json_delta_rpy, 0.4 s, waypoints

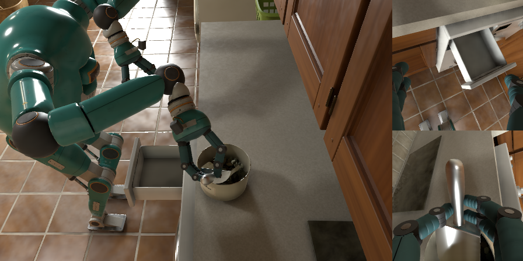R 590 -530 121, 40 -71 -58, -88 -11 -47, 10, tips 0 -13 145, 12 14 146, -12 14 146. L 387 -169 87, 43 -41 -81, -45 -87 20, 126, tips 0 75 145, 12 -74 147, -12 -74 147. Camera 594 -953 677, -5 71 -70, 100 3 -5

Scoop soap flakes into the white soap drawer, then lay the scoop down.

{"right": {"position": {"x": -13.5, "y": -36.0, "z": -22.5}, "rotation": {"roll": 29.7, "pitch": -10.5, "yaw": -2.4}, "grip": 0.00, "thumb": {"thumb_x": 0.0, "thumb_y": 30.4, "thumb_z": -18.6}, "index": {"index_x": 0.0, "index_y": -25.0, "index_z": -12.9}, "middle": {"middle_x": 0.0, "middle_y": -25.5, "middle_z": -12.7}}, "left": {"position": {"x": 0.2, "y": 0.3, "z": 0.1}}}
